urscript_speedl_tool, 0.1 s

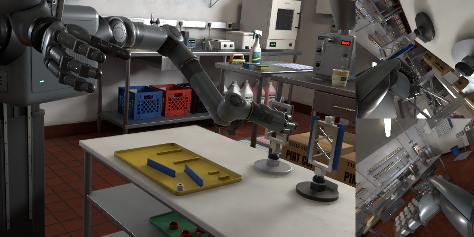R -98 81 661, 94 27 -20, -22 3 -97, 96, tips 17 -13 122, 29 106 123, 6 107 125, -18 107 121. L 394 356 1412, 68 19 71, -70 -13 71, 7, tips 16 -37 122, 25 -61 124, 6 -60 124, -14 -43 56. Base. Camera 528, 2 25 97, 100 -7 0

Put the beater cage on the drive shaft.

speedl(in_tool([0.000, 0.000, 0.000, 0.00, 0.00, 0.00]), a=5) # right
rq_move(0) # right
set_thumb([0.000, 0.000, 0.000]) # right
set_index([0.000, 0.000, 0.000]) # right
set_middle([0.000, 0.000, 0.000]) # right
set_ring([0.000, 0.000, 0.000]) # right
speedl(in_tool([0.030, 0.006, 0.007, 0.00, 0.00, 0.00]), a=5) # left
rq_move(255) # left
set_thumb([0.000, 0.000, 0.000]) # left
set_index([0.000, 0.000, 0.000]) # left
set_middle([0.000, 0.000, 0.000]) # left
set_ring([0.000, 0.000, 0.000]) # left
set_base([0.000, 0.000, 0.00])
